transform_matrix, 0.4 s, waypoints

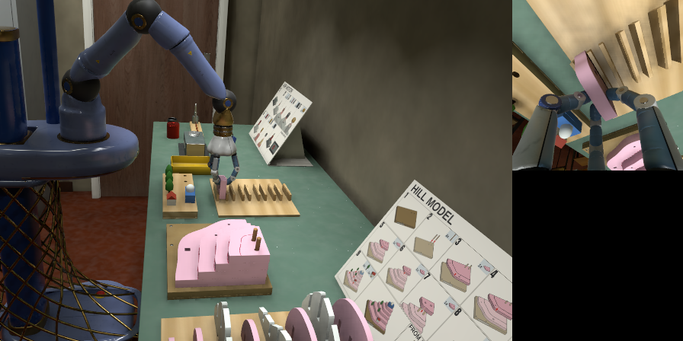R 491 -178 67, 0 -9 -100, 50 -86 8, 18, tips 0 -17 144, 19 11 146, -12 3 143. Base. Camera 294 -1454 617, 22 90 -36, 98 -20 9
matrix: 0.867 0.498 0.002 0.491 0.496 -0.863 -0.094 -0.178 -0.045 0.082 -0.996 0.067; gripper: 0.018; thumb: 0.000 -0.017 0.144; index: 0.019 0.011 0.146; middle: -0.012 0.003 0.143
base: 0.000 0.000 0.000

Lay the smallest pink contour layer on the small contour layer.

matrix: 0.874 0.474 0.109 0.497 0.484 -0.871 -0.082 -0.187 0.056 0.124 -0.991 0.124; gripper: 0.002; thumb: 0.000 -0.011 0.141; index: 0.003 0.002 0.138; middle: -0.003 0.004 0.139
